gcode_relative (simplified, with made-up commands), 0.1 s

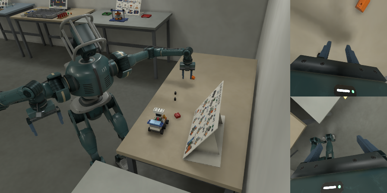R 370 -361 306, 0 0 -100, 0 -100 0, 110. L 206 679 85, 0 0 -100, 71 70 0, 46. Base. Camera 1295 -411 996, -69 44 -58, 58 81 -7

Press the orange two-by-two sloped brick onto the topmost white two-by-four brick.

T2 G91 G1 X-3.4 Y6.7 Z-1.2 A-0.1 B0.0 C4.3 S46.4
